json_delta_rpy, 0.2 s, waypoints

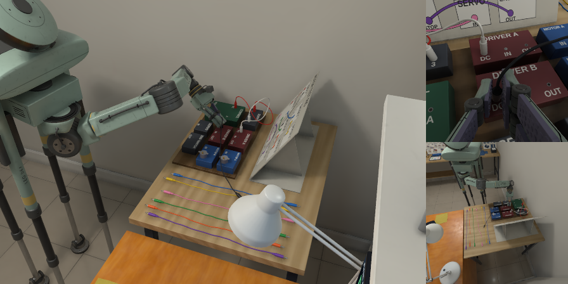R 508 533 76, 79 -5 -61, -5 -100 1, 11. Base. Camera 1243 -664 1059, -43 66 -61, 84 54 0

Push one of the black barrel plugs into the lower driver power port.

{"arm": {"position": {"x": 1.5, "y": -2.5, "z": -9.9}, "rotation": {"roll": -0.8, "pitch": 0.6, "yaw": -0.2}, "grip": 0.05}, "base": {"forward": 0.0, "left": -0.1, "turn_left": 0.0}}
